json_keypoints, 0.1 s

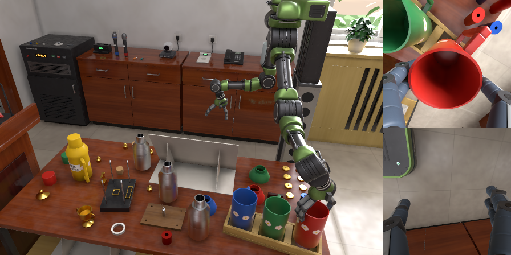R 392 -174 749, 21 3 -98, 97 14 21, 126, tips 0 -75 146, 12 74 147, -12 74 147. L -65 839 946, 0 0 -100, -92 -39 0, 87, tips 0 50 145, 12 -54 147, -12 -53 147. Base. Camera 249 1633 1746, 15 -84 -52, -98 -18 1
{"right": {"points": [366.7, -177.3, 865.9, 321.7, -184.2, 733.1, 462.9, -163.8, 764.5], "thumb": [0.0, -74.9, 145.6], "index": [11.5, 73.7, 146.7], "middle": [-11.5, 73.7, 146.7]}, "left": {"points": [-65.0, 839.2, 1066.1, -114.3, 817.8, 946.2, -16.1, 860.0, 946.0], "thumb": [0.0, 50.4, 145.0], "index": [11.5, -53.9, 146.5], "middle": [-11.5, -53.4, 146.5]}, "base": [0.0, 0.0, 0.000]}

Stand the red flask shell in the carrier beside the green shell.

{"right": {"points": [366.8, -177.4, 865.9, 321.7, -184.3, 733.0, 463.0, -163.8, 764.5], "index": [11.5, 73.6, 146.8], "middle": [-11.5, 73.6, 146.8]}, "left": {"points": [-65.4, 839.5, 1056.0, -107.7, 821.3, 936.0, -23.1, 857.8, 936.0], "thumb": [0.0, 14.2, 138.7], "index": [11.5, -21.9, 143.6], "middle": [-11.5, -21.5, 143.6]}, "base": [-0.2, 0.2, 0.000]}
